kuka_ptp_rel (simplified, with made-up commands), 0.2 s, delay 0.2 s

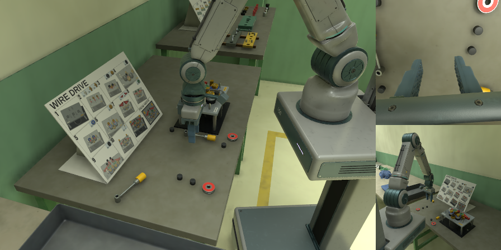R joints -12 31 -8 123 9 27 12, 471 35 131, -1 0 -100, 27 96 -1, 43. Torso joints 594. Base. Camera 512 746 677, -3 -81 -58, -100 4 -1

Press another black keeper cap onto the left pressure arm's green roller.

PTP_REL {A1 -2.91, A2 4.06, A3 0.67, A4 -1.95, A5 0.92, A6 -2.11, A7 2.75}
